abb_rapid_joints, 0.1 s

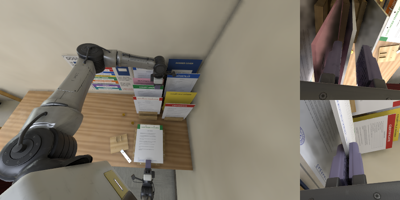R joints -33 -2 -22 71 -29 47 -83, 160 16 85, 77 63 0, 1 0 100, 4. L joints 83 47 -99 91 89 -76 -7, 551 282 380, -6 -5 -100, -77 -63 7, 25. Torso joints 598. Base. Head 42 62. Camera 208 43 948, 35 31 -88, 67 -74 0
T_ROB_R: MoveAbsJ [-32.5,-2.0,-21.9,71.2,-29.0,47.4,-83.5], vmax, fine, tool0;
T_ROB_R: g_MoveTo 3.6;
T_ROB_L: MoveAbsJ [82.7,47.2,-99.0,90.6,89.1,-76.4,-7.3], vmax, fine, tool0;
T_ROB_L: g_MoveTo 24.8;
Set_torso [597.7];
Set_base [0.0,0.0,0.0];
Set_head [41.9,62.0];

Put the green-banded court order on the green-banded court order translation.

T_ROB_R: MoveAbsJ [-30.9,-2.7,-21.4,67.4,-28.6,49.5,-84.3], vmax, fine, tool0;
T_ROB_R: g_MoveTo 0.0;
T_ROB_L: MoveAbsJ [82.0,46.8,-99.7,90.1,88.7,-75.2,-7.3], vmax, fine, tool0;
T_ROB_L: g_MoveTo 0.0;
Set_torso [601.0];
Set_base [-0.1,-0.1,0.0];
